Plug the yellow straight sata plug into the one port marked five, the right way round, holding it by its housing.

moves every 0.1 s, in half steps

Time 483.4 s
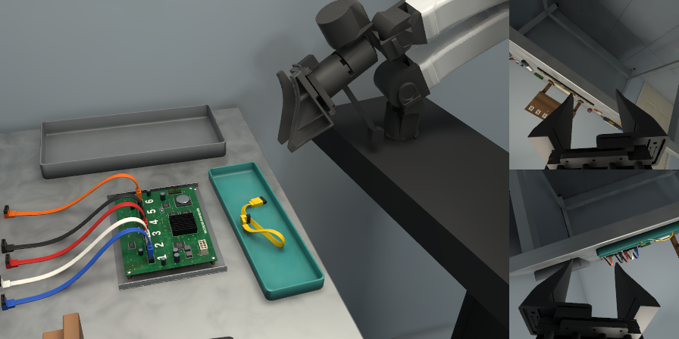C535 R518627452426557464516463408075 L585628309423562487555555437075

R500500500500500500460 L500500500500500500460
R500494498500500500460 L496488501496502501460
R499484494502498498472 L488470502492506500460
R496472493503498495500 L481442506485510499473
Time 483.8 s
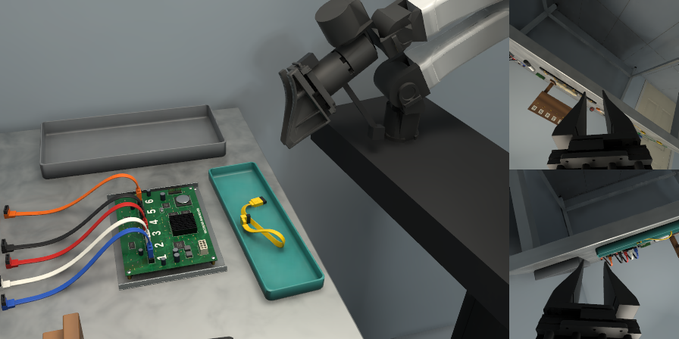C535 R518626451427558464517464408035 L584625310423562487553553434020

R494460491505496497500 L477414515478514501500
R494456489507496494500 L479400525470520502500
R493456485509494492500 L483400534464526502500
R492460483510492490500 L479420537459532498500
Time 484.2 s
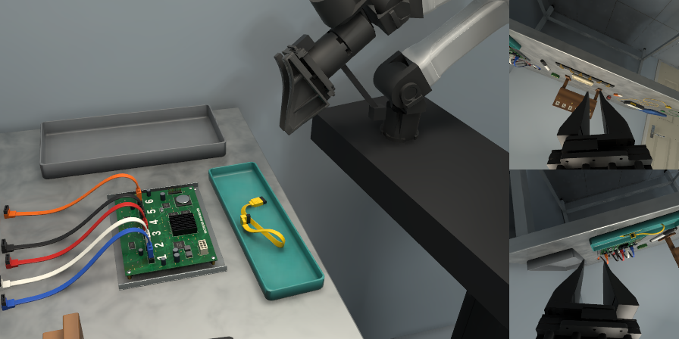C535 R517618449431563464518467407033 L579606315420558486542537417019

R492464481512492487500 L470446533454540495500
R489468478515490483500 L458472525448546495500
R484472473516488480500 L445488522443548494500
R481476467518486480500 L436494524440552496500
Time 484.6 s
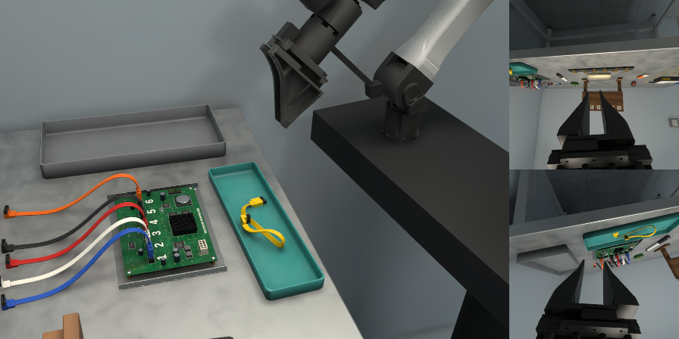C535 R515612444442575466521474406033 L570601320418557491514503401019

R480480463520484479500 L432496527440552498500
R481484459522484479500 L430494537440552498500
R481490457524484479500 L426492548441552500500
R482496455525482481500 L427490562440552505500
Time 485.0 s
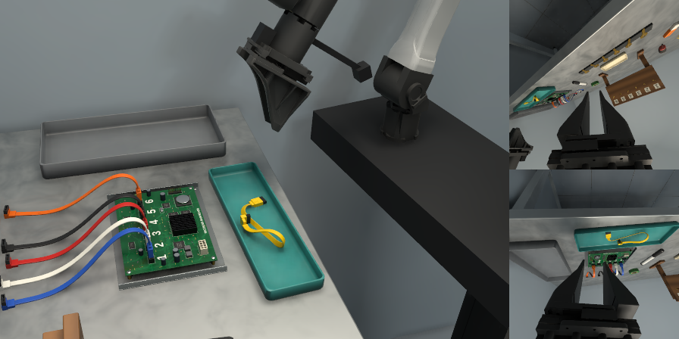C535 R511609437458587473529485405033 L556600328416554498479463409019

R481500451525482481500 L434490573440552506500
R483506450525482481500 L438488585440550508500
R485512450526480480500 L440486592441550510500
R487534456523484485500 L446486595445546512500
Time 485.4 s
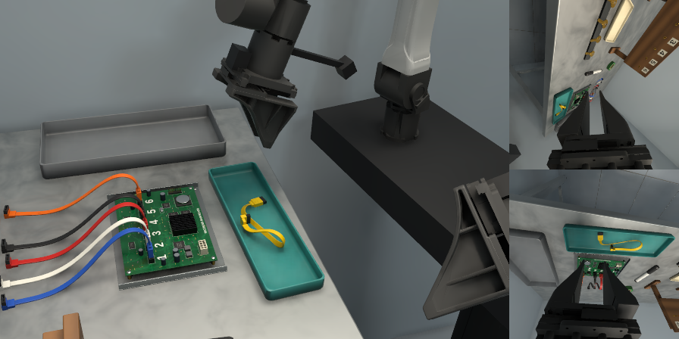C535 R508610427472595484539496408033 L544598345413550506456431443019

R488556464516488488500 L457484597450544513500
R494566479509492492500 L471486584460536513500
R496558489505496497500 L481488567470526511500
R497540495 L489490543479516506500
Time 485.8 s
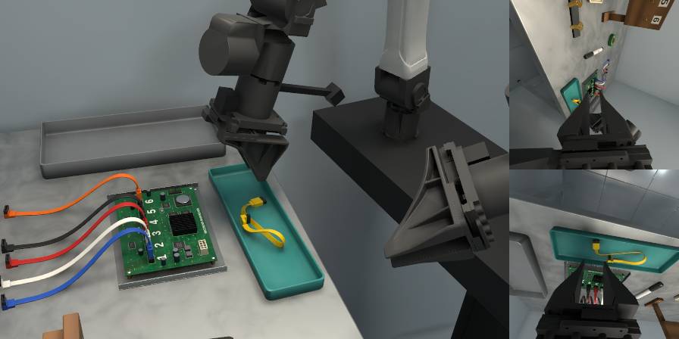C535 R506621423477597489543500410033 L539596360412546513453416473019

L494494520
hold
R502506500
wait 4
R500516498501492496500
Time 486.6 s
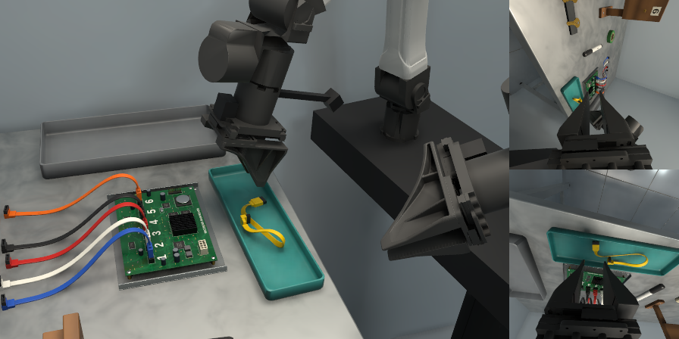C535 R506623423477597489543500410033 L539596361412546513453415476019

R497528496503486493500
R495542495504484491500
R493546497503486493500
R491538498502490498500
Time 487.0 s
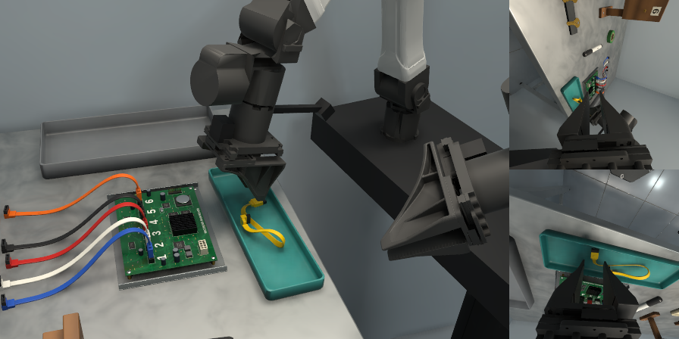C535 R506630422483598489551499414033 L539596361412546513453415476019

R496528499
R498516500
R499510504
hold
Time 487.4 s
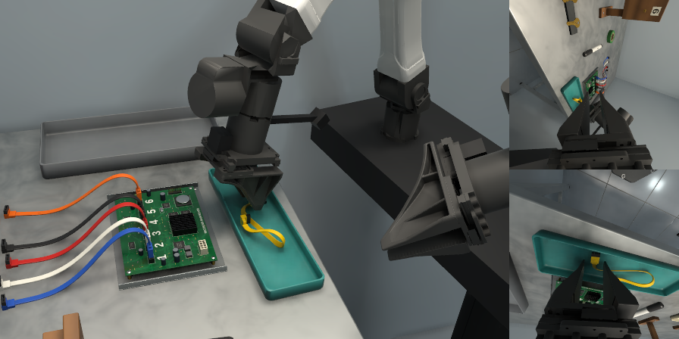C535 R505633422483598489553500415033 L539596361412546513453415476019

hold
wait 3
R500506502500500498467
hold
hold
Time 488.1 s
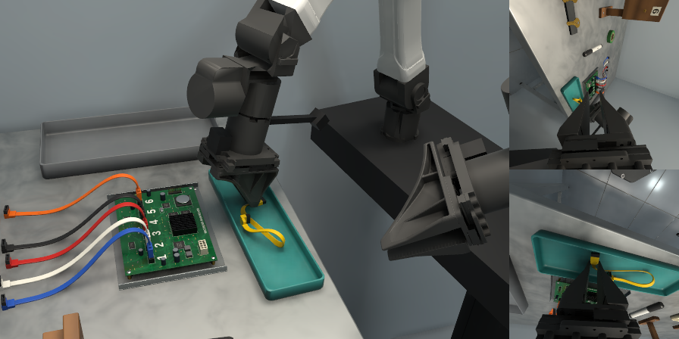C535 R505633422483598488553499415013 L539596361412546513453415476019

hold
R502490500 L497496513495504503500
R501466494500504498500 L495494534487512507500
R501432487497512496500 L494490559477520509500
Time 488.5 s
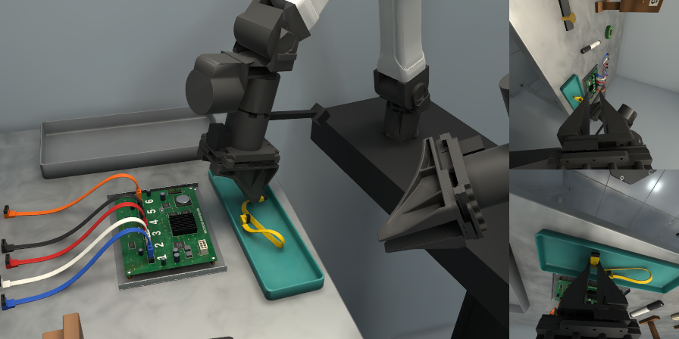C535 R505630421484598489551499414013 L539595365412544515454413483019

R504398479495518495500 L497490582470526512500
R511388467490528492500 L502488598464530516500
R523404454485542489500 L507488601463530518500
R534426446482552483500 L511486602465528520500
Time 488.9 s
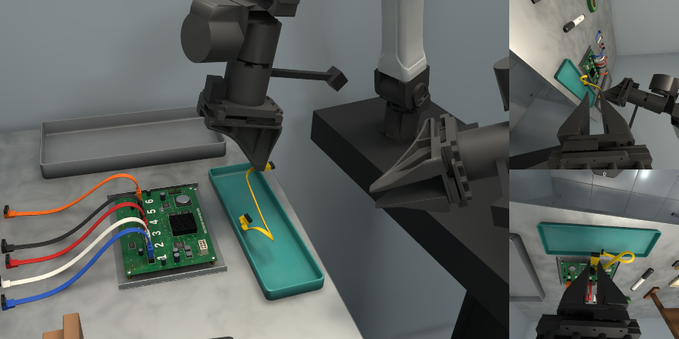C535 R508611414488598485530489405013 L540593384411539523463408513019

R537446443482556481500 L519486600467528519500
R532452440482556481500 L512492594471526516500
R530454440484558481500 L489502586476520513500
R526454441486556481500 L464512571484512510500
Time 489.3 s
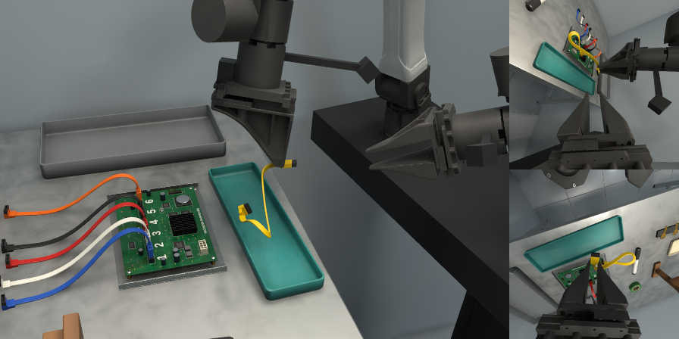C535 R514602403493597478489477403013 L540593402411535530476409535019

R526458448488550480500 L447518548493506506500
R520464457490540482500 L445520530
R516472468493532485500 L453518518
R510482480496522491500 L468514511
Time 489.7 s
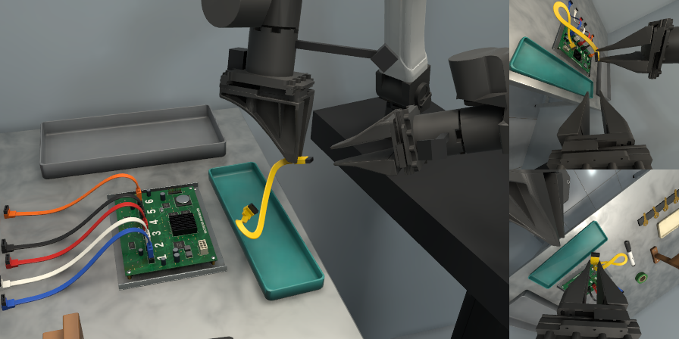C535 R518595396497596473462474411013 L530596407411534531478410536019

R506492489
L494504501
R501498496498500498500
hold
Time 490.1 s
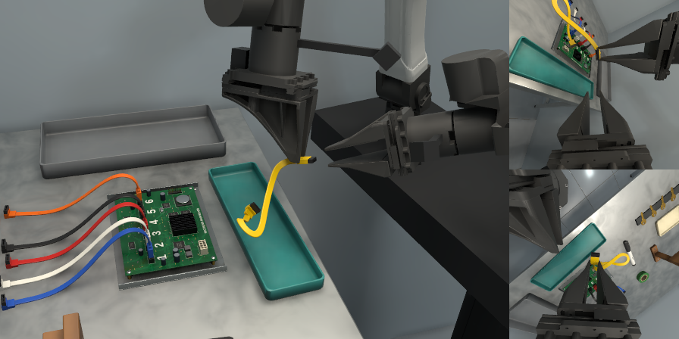C535 R518595395498596472459474413013 L529597407411534531478410536019

hold
hold
R502500498500500500500
hold
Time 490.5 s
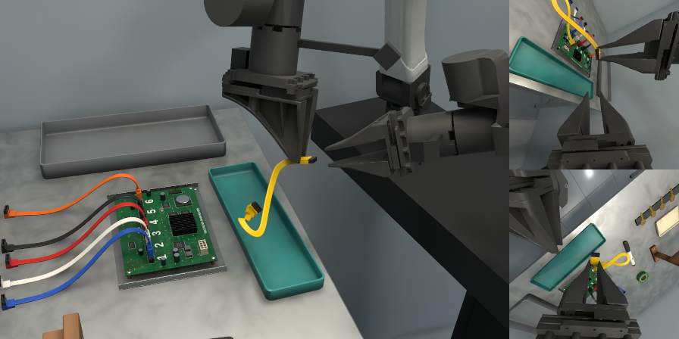C535 R518595395498596472459474412013 L529597407411534531478410536019

hold
L498494490500502502500
L499486478500504502500
L502474463500506502500
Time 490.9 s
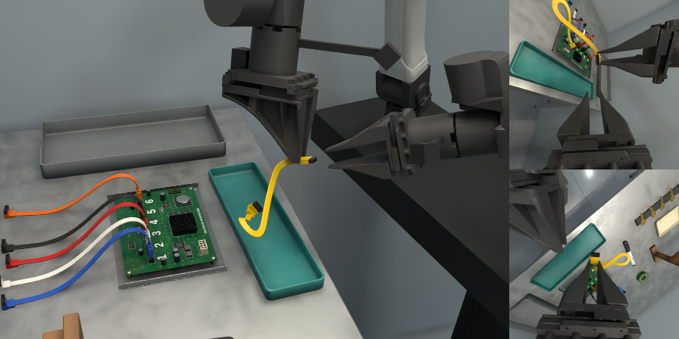C535 R518595395498596472459474412013 L529596405412534532479409537019

L503466454500506502500
L494468450501506504500
L482478453
L480490461500502500500
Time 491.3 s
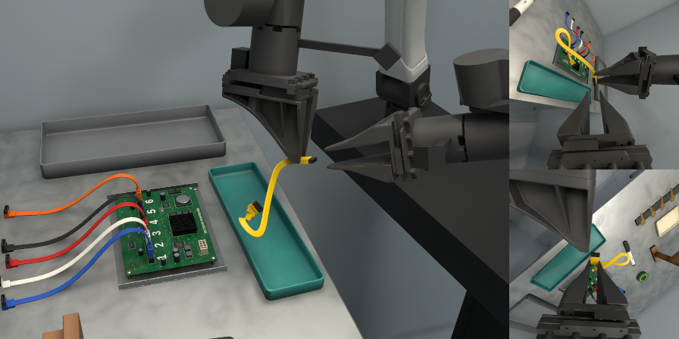C535 R518595395498596472459474412013 L527590395412532535482409537019

L484496475
L491496486
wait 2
L500492500
hold
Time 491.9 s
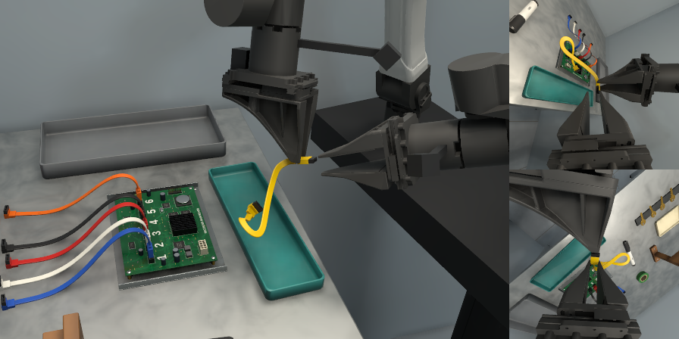C535 R518595395498596472459474412013 L525590393412533535481409537019

hold
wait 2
L488492502509502506500
L479490506517504513500
L479496506
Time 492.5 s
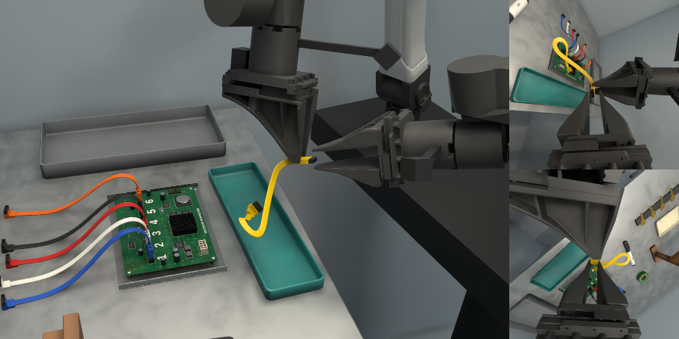C535 R518595395498596472459474412013 L523589394411525539487406531019

L487506505505500503500
L493508504
hold
hold
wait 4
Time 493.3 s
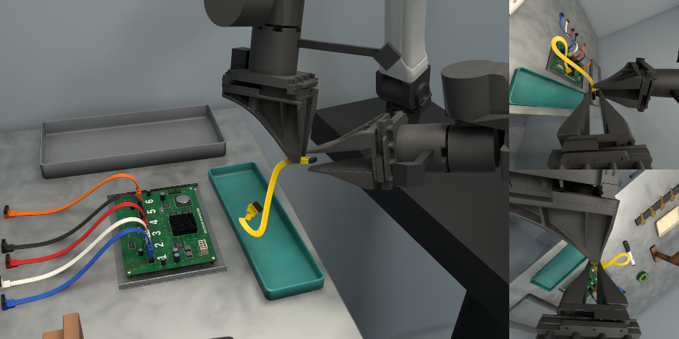C535 R518595395498596472459474412013 L522590394411525539487406530019

L498500500500500500481
hold
hold
R500500498
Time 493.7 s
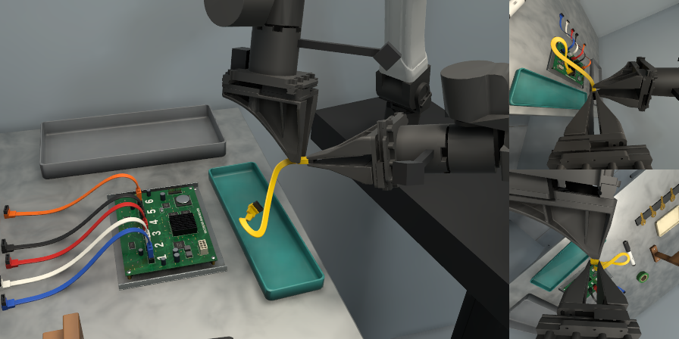C535 R518595395498596473459474412013 L522590394411525539487406532005

hold
hold
R502500498500500500516
hold
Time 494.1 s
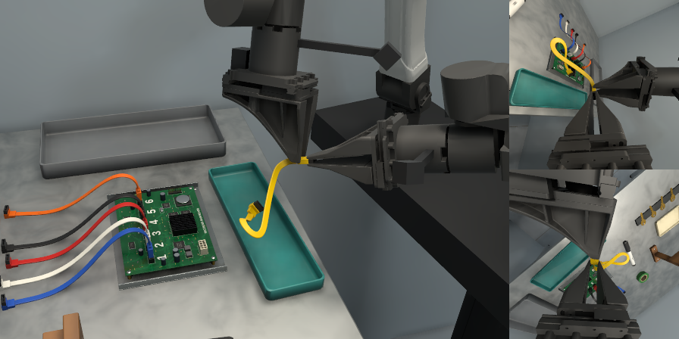C535 R518595395498596473459474412017 L522590394411525539487406532005

hold
hold
R500488500
R499470504
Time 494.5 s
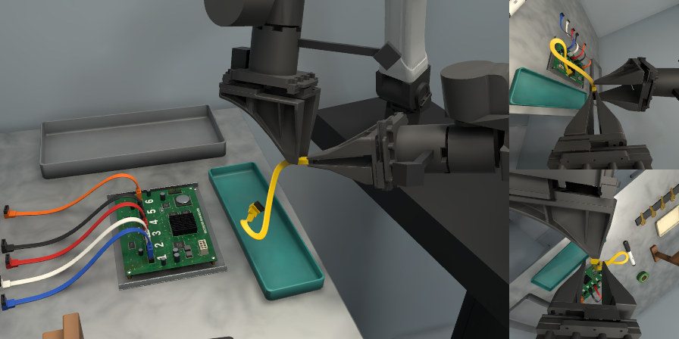C535 R518594395498596473459474412029 L522590394411525539487406531005

R500454510492496500500
R499450516477488499500
R496460528463482500500 L494496499510500500500
R493476534456478505500 L489496498520500498500
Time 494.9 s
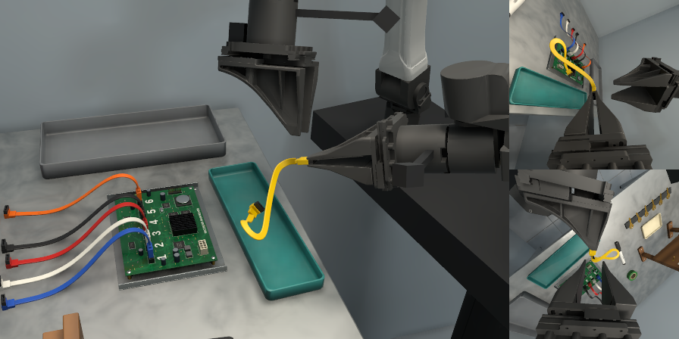C535 R518586398501592460465463414029 L522590394411525539486405529005

R492486539451476510500 L483496497534502495500
R493488536448476513500 L479494498547504490500
R492488530446478517500 L477492499555504488500
R490488519445478520500 L477492499557506488500
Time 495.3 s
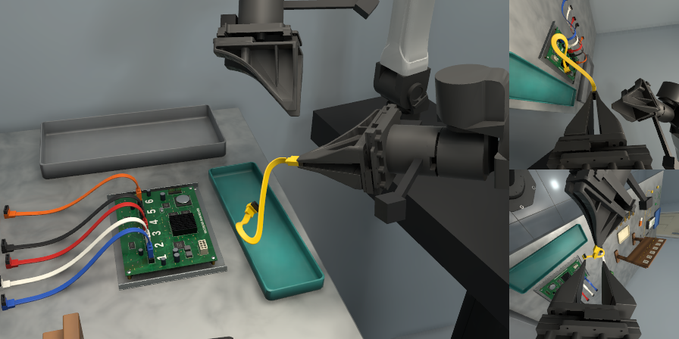C535 R516584405502573431482433428029 L518590394414519547480402502005

R489488506443480522500 L477492499556508486500
R491488494447482519500 L479492498554508485500
R497488486449482519500 L482490500554510483500
R504488481454480516500 L485488499554512483500
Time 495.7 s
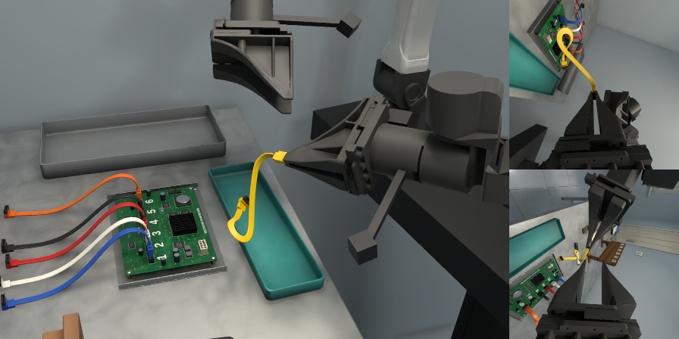C535 R514581404504544410501410456029 L515589393418509557468411468005

R514492481458478515500 L487486499554514483500
R521494481460478513500 L489486498551516481500
R528504486464478512500 L493486497549518479500
R536514488470476511500 L497484495548520478500
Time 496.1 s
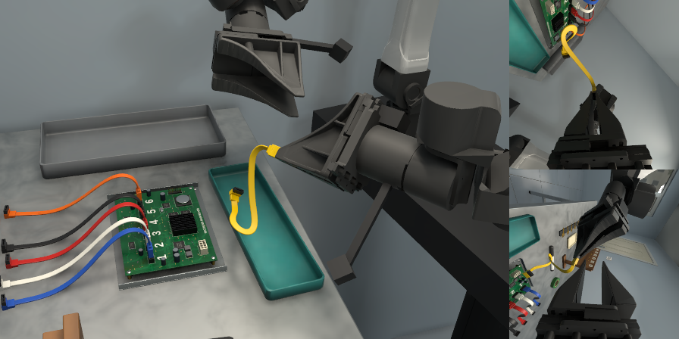C535 R517580400515518403515402484029 L513587393425498566452432444005

R539520492477478509500 L503482493548522476500
R535522493483482508500 L507482492546524474500
R525518495491486506500 L511484492541524473500
R514510497 L512486489537524474500
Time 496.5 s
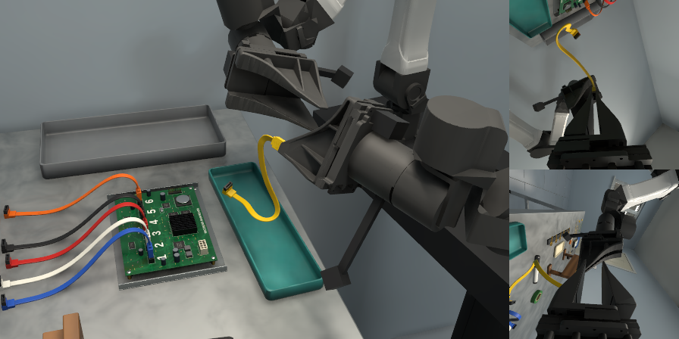C535 R523584399526508404522403498029 L514584391435489575433462436005

R506504499 L514490489530520475500
L512492489521516481500
L507494494512512489500
L502496498507506496500
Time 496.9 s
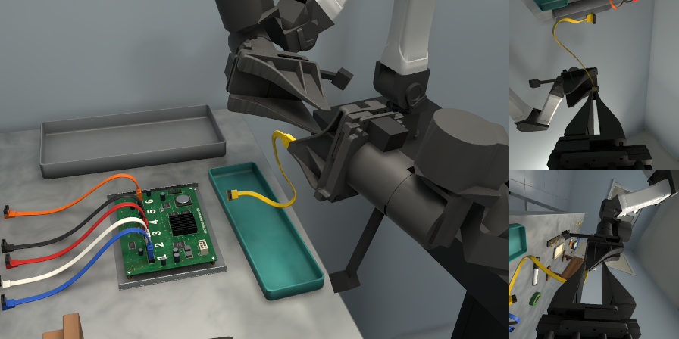C535 R524584399527508404523403498029 L517583390442486580422482440005

L500498498
L500498498500500500500
hold
hold
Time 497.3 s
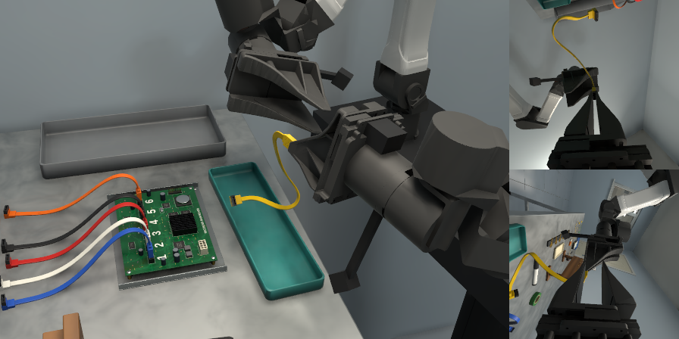C535 R524584399527508404523403498029 L517583390443486581421483441005

hold
hold
hold
hold
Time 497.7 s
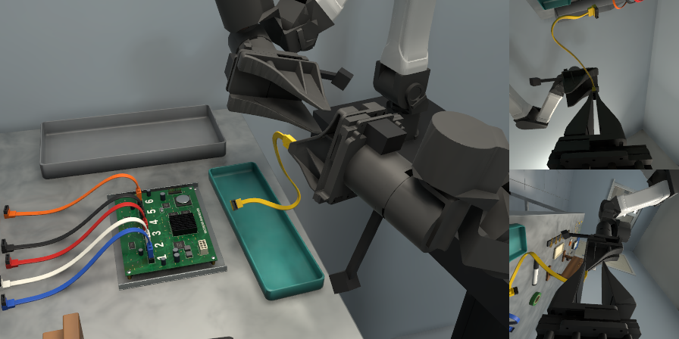C535 R524584399527508404523403498029 L517583390442486580421483441005

hold
hold
hold
hold
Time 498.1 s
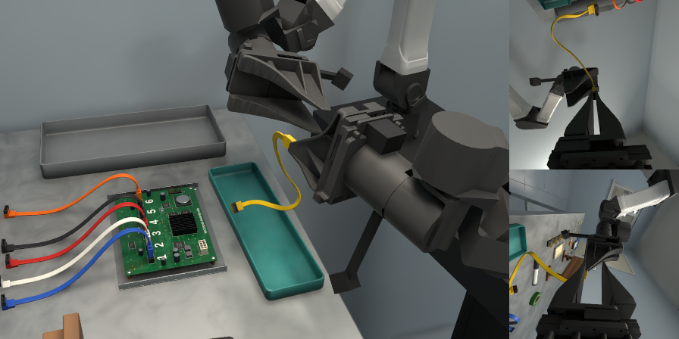C535 R524584399527508404523403498029 L517583390442486580421483441005

hold
hold
hold
hold
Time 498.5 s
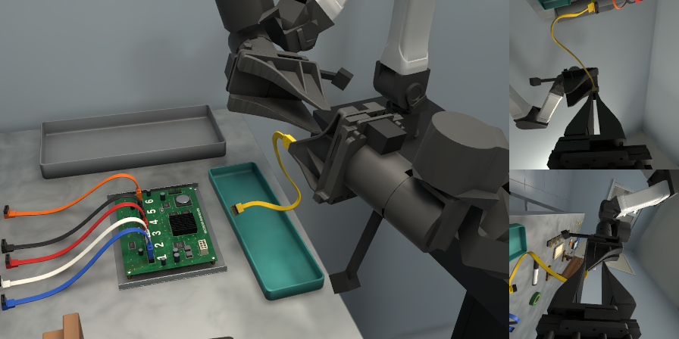C535 R524584399527508404523403498029 L517583389442486580421483441005

hold
hold
hold
hold
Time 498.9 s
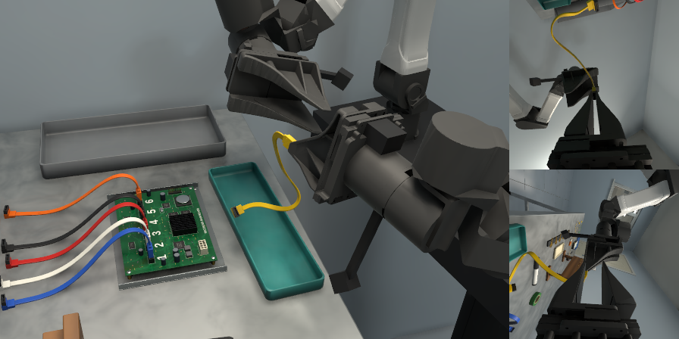C535 R524584399527508404523403498029 L517583389442486580421483441005

hold
hold
hold
hold
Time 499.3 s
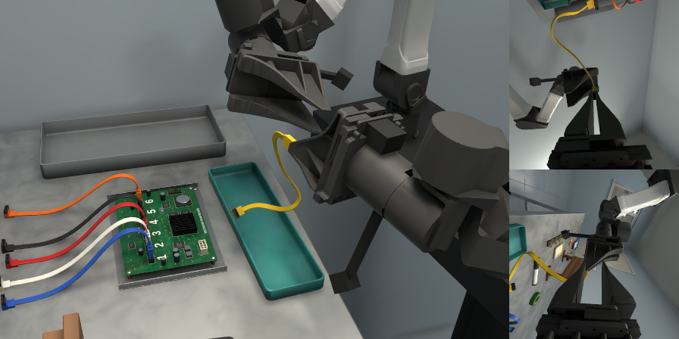C535 R524584399527508404523403498029 L517583389442486580421483441005

hold
hold
hold
hold
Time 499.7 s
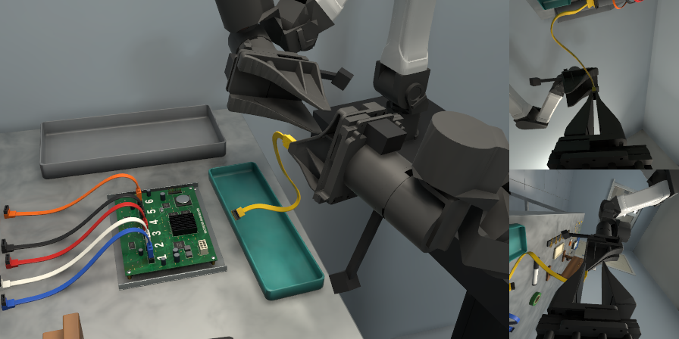C535 R524584399527508404522403498029 L517583389442486580421483441005

hold
hold
hold
hold
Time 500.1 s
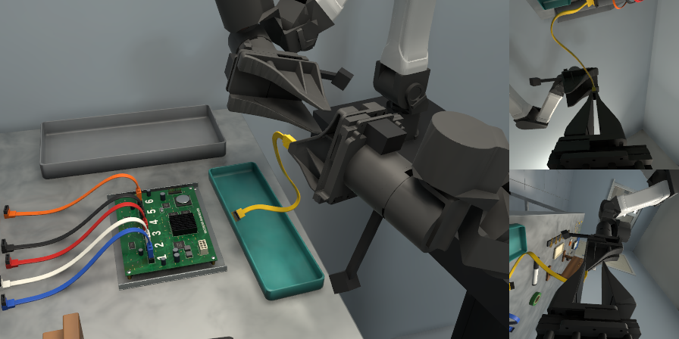C535 R524584399527508404522403498029 L517583389442486580421483441005

hold
hold
hold
R480514484499494496500
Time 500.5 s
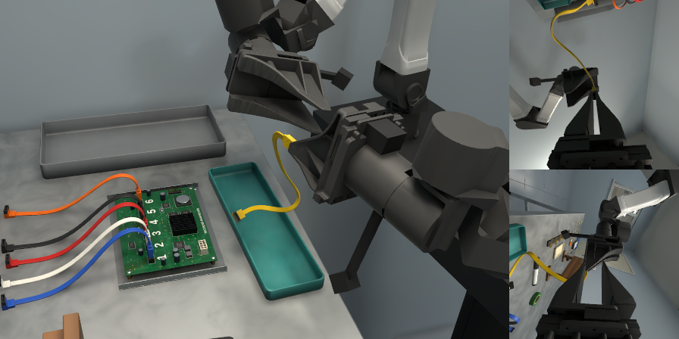C535 R524584399527508404522403498029 L517583389442486580421483441005

R461522469498488492500
R456520464500490492500
R468508474501494496500
R483498485
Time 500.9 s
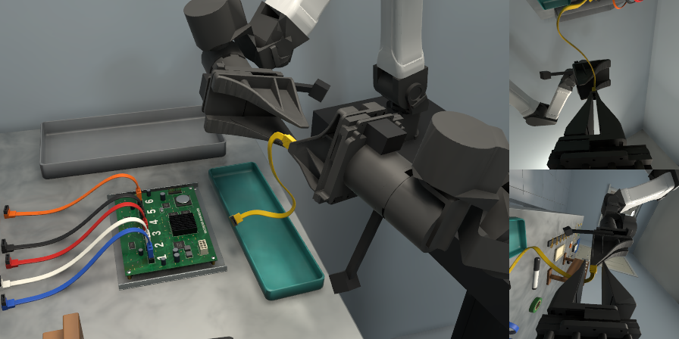C535 R517587393533506406518402500029 L517583389442486580421483441005

hold
hold
hold
hold
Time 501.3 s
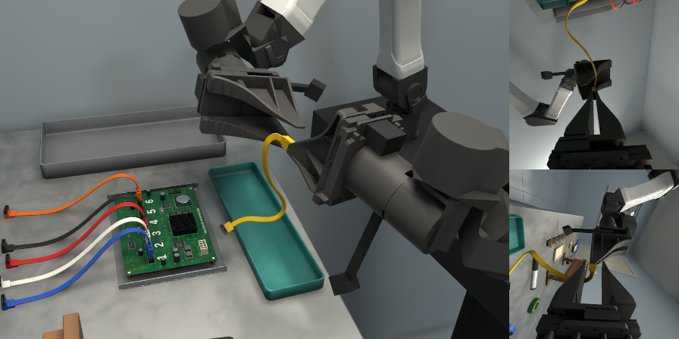C535 R516587393534506406518402500029 L517583389442485580422483440005

hold
hold
hold
hold
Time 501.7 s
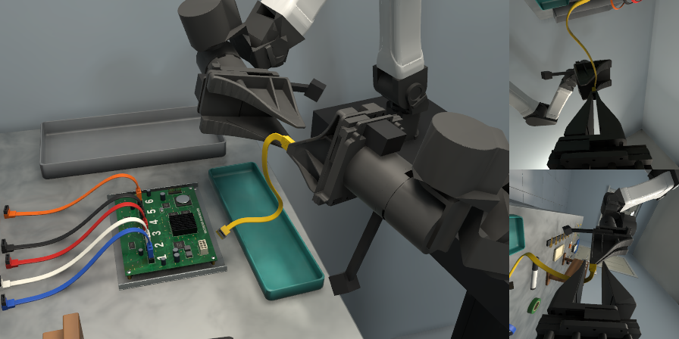C535 R516587393534506406518402500029 L517583389442485580422483440005

hold
hold
hold
hold
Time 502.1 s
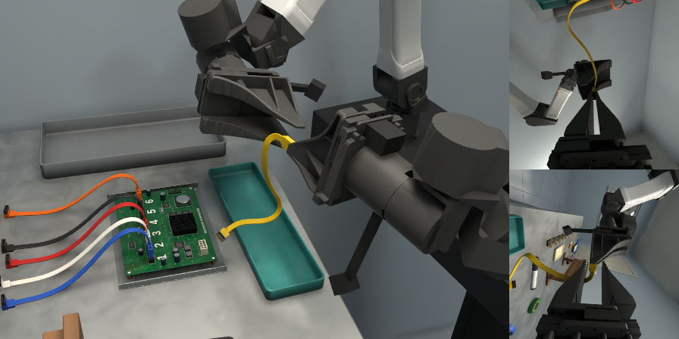C535 R516587393534506406518402500029 L517583389442485580422483440005

hold
hold
hold
hold
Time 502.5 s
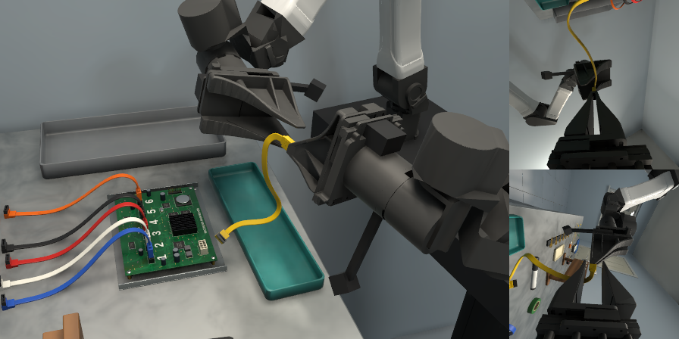C535 R516587393534506406518402500029 L517583389442485580422483440005

hold
hold
R497502495
R492502491498502500500
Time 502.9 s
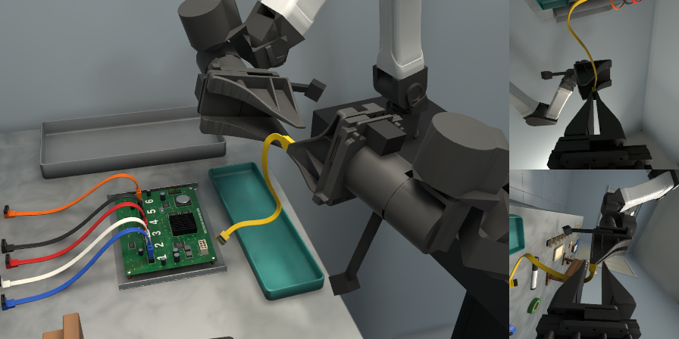C535 R516587393534506406518402500029 L517583389442485580422483440005

R485500487 L503496504
R477498480498502498500 L505496503
R470498476498502498500 L507498505
R471500478 L509498506
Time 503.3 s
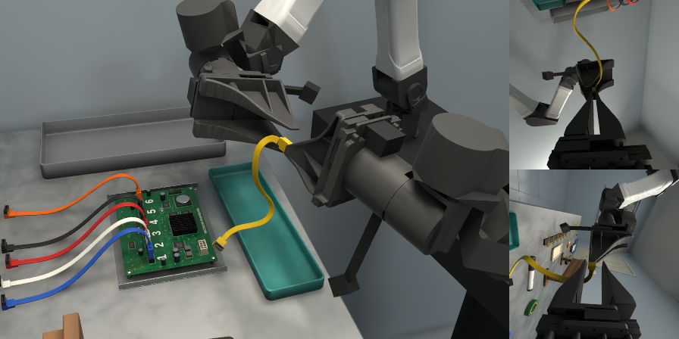C535 R514586390534504406517401502029 L516583388440485579423483438005

R476502485
R481502490
R484502493
hold
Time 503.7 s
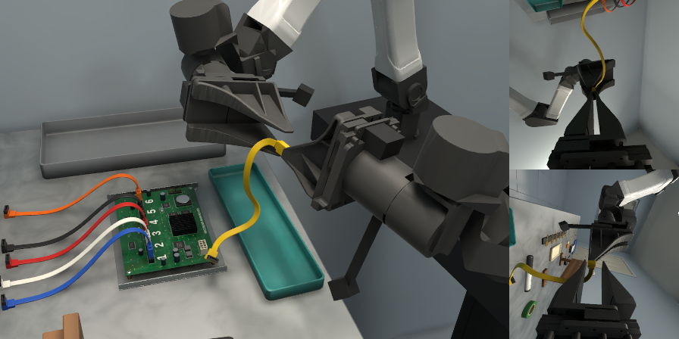C535 R512586388535504406516401502029 L515583387439485578424483437005

hold
hold
hold
hold
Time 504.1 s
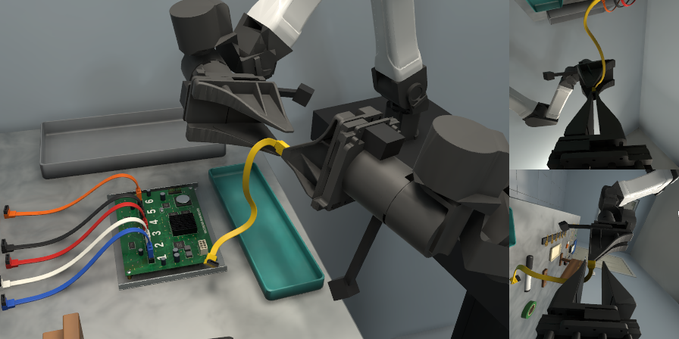C535 R512586388535504406517401502029 L515583387439485578424483437005

hold
hold
hold
hold
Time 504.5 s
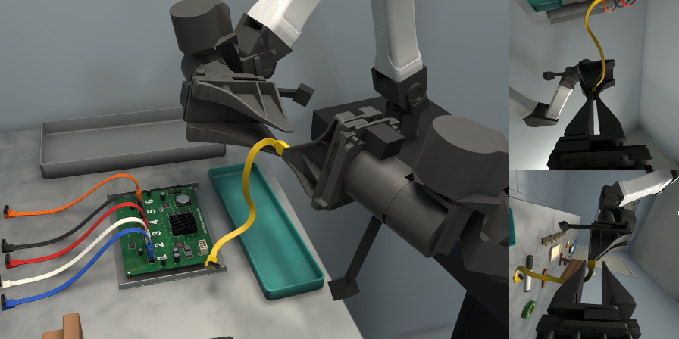C535 R512586388535504406517401502029 L515583387439485578424483437005

hold
hold
hold
hold
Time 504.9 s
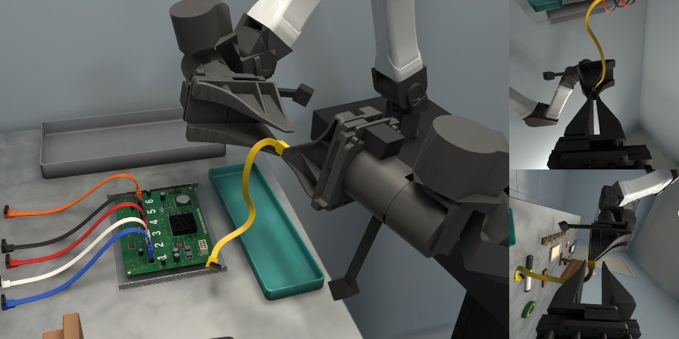C535 R512586388535504407517401502029 L515583387439485578424483437005

hold
hold
hold
R480504484 L521496520
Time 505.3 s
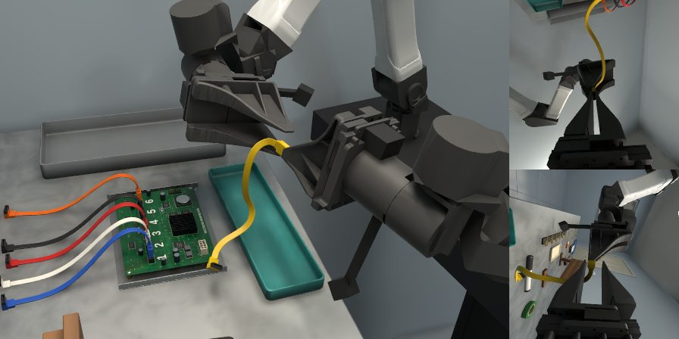C535 R512586388535504407517401502029 L515583387439485578424483437005

R474506475500504502500 L523496524
R475506479
hold
hold
